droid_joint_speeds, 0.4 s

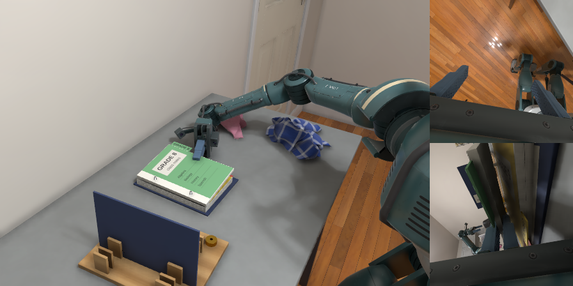R joints 68 68 -101 56 5 87 -27, 472 -390 48, 23 96 -13, -8 -12 -99, 8. L joints 25 128 -2 116 132 -96 20, 273 390 295, 0 0 -100, 0 -100 0, 110. Torso joints 262. Base. Camera 531 490 645, -10 -85 -52, -99 8 7

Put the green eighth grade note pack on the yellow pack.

[0.01, 0.00, 0.00, 0.00, -0.02, 0.00, -0.01, 0.82, 0.00, 0.00, 0.00, 0.00, 0.00, 0.00, 0.00, 0.00, 0.000, 0.000, 0.000, 0.000]
